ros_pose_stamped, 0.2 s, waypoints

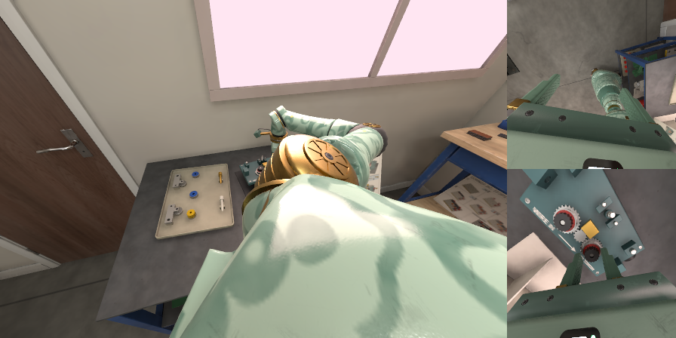R 130 -667 103, 0 0 -100, 21 -98 0, 35. L 466 334 424, 1 0 -100, 0 -100 0, 110. Base. Head -74 42. Camera 68 -80 593, 20 -71 -67, -96 -27 0
right_pose: {position: {x: 0.1296, y: -0.6666, z: 0.1026}, orientation: {x: 0.994, y: 0.107, z: 0.002, w: 0.000}}
right_gripper: {position: 0.0351}
left_pose: {position: {x: 0.4665, y: 0.3341, z: 0.4245}, orientation: {x: -1.000, y: -0.001, z: -0.003, w: 0.001}}
left_gripper: {position: 0.1100}
base: {forward: 0.0000, left: 0.0000, turn_left: 0.000}
head: {pan: -1.300, tilt: 0.739}

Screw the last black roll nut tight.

right_pose: {position: {x: 0.1295, y: -0.6669, z: 0.1028}, orientation: {x: 0.943, y: 0.332, z: 0.002, w: 0.000}}
left_pose: {position: {x: 0.4665, y: 0.3341, z: 0.4242}, orientation: {x: -1.000, y: 0.000, z: -0.003, w: 0.000}}
